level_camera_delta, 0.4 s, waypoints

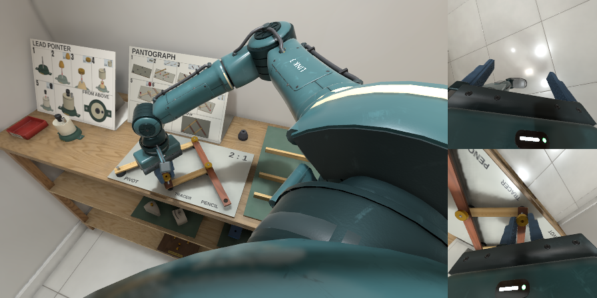R -170 509 375, 0 100 0, -76 0 -65, 24. L -296 880 -157, -8 82 -56, -65 39 66, 110. Base. Head -48 46. Camera 1427, 0 72 69, 100 0 0

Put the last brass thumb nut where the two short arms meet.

R500506501500500500476 L500500500 B500500500
